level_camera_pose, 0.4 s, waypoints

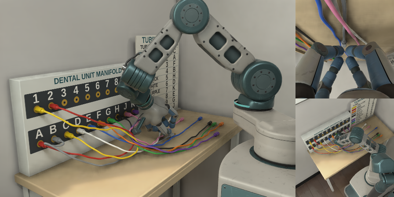R 68 345 1027, 46 70 54, -21 -50 84, 13, tips 0 -15 158, 16 0 158, 0 16 158, -17 0 157. Camera 1212, 0 23 97, 100 1 0
R517586507546570554479450584013t500500500i500500500m500500500r500500500

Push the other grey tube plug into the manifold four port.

R517592507546571554479450584000t500504498i494500497m500494497r506500497
